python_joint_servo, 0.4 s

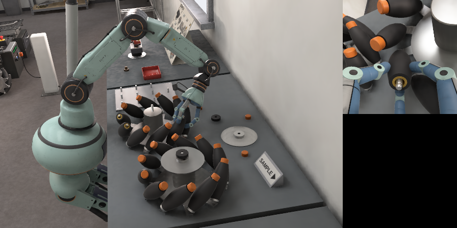R joints 6 31 90 -30 85 -53, 379 -167 91, -56 -46 -69, 28 68 -68, 37, tips 0 -27 145, 23 14 145, -23 13 145. Torso joints 169. Base. Camera 290 -1462 895, 4 86 -51, 99 -8 -7
arm.servo_j([0.097, 0.540, 1.574, -0.522, 1.483, -0.918])
arm.gripper.move(0.037)
arm.move_thumb(0.000, -0.027, 0.145)
arm.move_index(0.023, 0.014, 0.145)
arm.move_middle(-0.023, 0.013, 0.145)
torso.move(0.169)
base.move(0.000, 0.000, 0.000)

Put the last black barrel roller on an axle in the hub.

arm.servo_j([0.082, 0.537, 1.533, -0.512, 1.524, -0.928])
arm.gripper.move(0.045)
arm.move_thumb(0.000, -0.031, 0.145)
arm.move_index(0.027, 0.016, 0.146)
arm.move_middle(-0.025, 0.014, 0.145)
